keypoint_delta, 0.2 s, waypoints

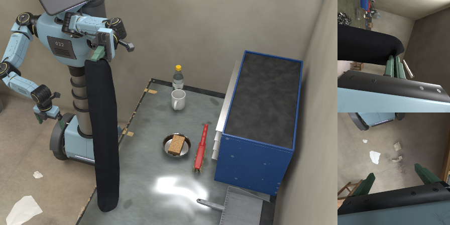R -583 1401 1219, 0 100 0, 96 0 -30, 110. L -248 804 988, -24 -8 -97, 1 -100 8, 4. Camera 1569, 0 73 68, 100 0 0

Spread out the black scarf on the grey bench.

R500500500 L517520539493545499494536506
